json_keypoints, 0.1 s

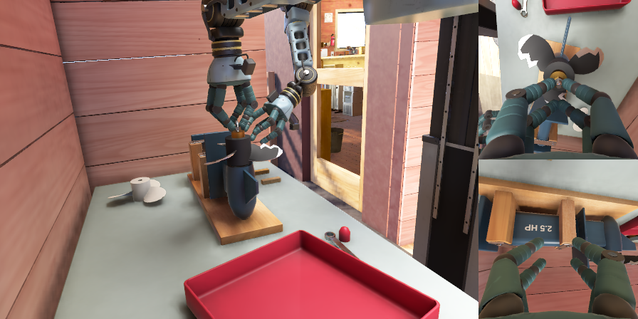R 318 -308 161, 80 17 -57, -21 98 0, 40, tips 19 -28 131, 19 28 131, -19 28 131, -19 -28 131. L 429 -123 233, -1 0 -100, 98 22 -1, 7, tips 18 13 130, 19 -11 130, -19 -6 128, -19 6 128. Base. Camera 605 536 355, -26 -92 -29, -96 29 -7
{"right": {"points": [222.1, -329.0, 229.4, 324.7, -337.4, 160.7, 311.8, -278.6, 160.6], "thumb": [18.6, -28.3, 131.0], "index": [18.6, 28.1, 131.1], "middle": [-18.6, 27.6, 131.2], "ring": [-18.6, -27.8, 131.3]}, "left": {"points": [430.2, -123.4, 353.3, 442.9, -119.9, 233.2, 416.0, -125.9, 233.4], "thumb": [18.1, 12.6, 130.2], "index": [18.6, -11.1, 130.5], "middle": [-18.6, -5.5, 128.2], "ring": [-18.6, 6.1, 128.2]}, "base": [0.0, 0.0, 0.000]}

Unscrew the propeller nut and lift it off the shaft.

{"right": {"points": [222.4, -328.9, 229.3, 325.0, -337.6, 160.6, 312.1, -278.4, 160.6], "thumb": [18.6, -28.3, 130.3], "index": [18.6, 28.4, 131.2], "middle": [-18.6, 27.8, 131.3], "ring": [-18.6, -27.7, 131.4]}, "left": {"points": [439.1, -116.6, 351.6, 445.6, -108.9, 231.6, 432.7, -124.3, 231.6], "thumb": [18.4, 3.0, 126.3], "index": [18.6, 2.8, 123.4], "middle": [-18.6, 3.0, 123.9], "ring": [-18.6, -2.8, 123.7]}, "base": [0.1, 0.0, 0.000]}
